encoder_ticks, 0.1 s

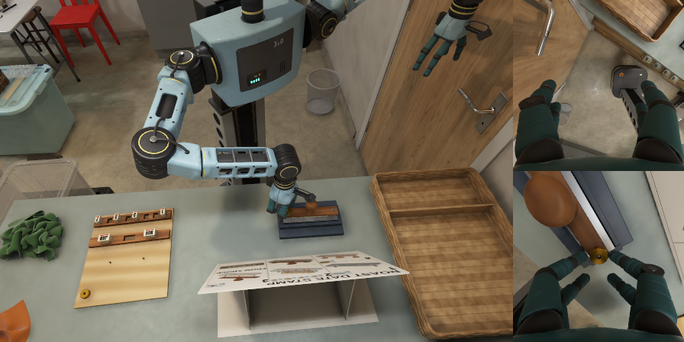R joints 87 46 -104 112 -98 76 -50, 419 -152 78, -1 0 -100, 46 -89 0, 29, tips 18 -23 131, 19 23 131, -19 21 130, -19 -21 131. L joints -4 116 18 101 118 -97 108, 402 412 347, 0 0 -100, 0 -100 0, 112, tips 19 66 131, 19 -66 131, -19 -66 131, -19 66 131. Torso joints 726. Base. Camera 775 -439 863, -53 30 -80, 55 84 -5
3042,2569,863,3326,934,2914,1481,29,18,-23,131,19,23,131,-19,21,130,-19,-21,131,1998,3363,2257,3197,3389,943,3276,112,19,66,131,19,-66,131,-19,-66,131,-19,66,131,726,0,0,2048

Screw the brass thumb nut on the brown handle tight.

3070,2571,837,3310,952,2900,1036,29,18,-23,131,19,23,131,-19,22,131,-19,-22,131,1998,3365,2259,3194,3391,941,3275,112,19,66,131,19,-66,131,-19,-66,131,-19,66,131,724,0,0,2048
